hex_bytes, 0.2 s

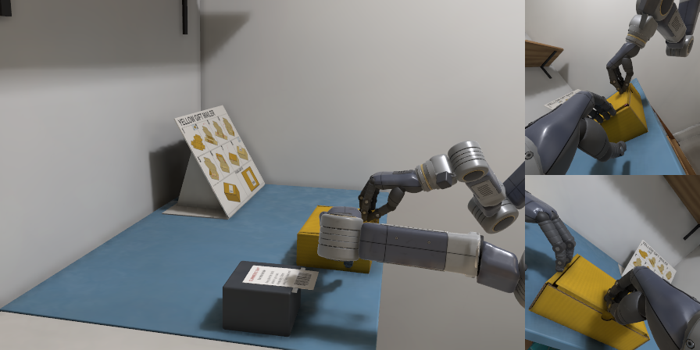R 237 344 1177, -42 90 15, -85 -45 29, 0, tips 14 46 121, 22 54 126, 4 49 125, -12 47 121, -28 49 109. L 175 369 1046, 11 79 61, -11 62 -78, 50, tips 15 -14 124, 21 -80 126, 4 -79 125, -13 -80 122, -27 -82 109. Base. Camera 1253, 0 21 98, 100 -1 0

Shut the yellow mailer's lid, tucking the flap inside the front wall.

7FE7E4835800800800FFF800800800800800800800800800800834800801834800800800800800800800795800800800800800800800800800800800800800800800800800800
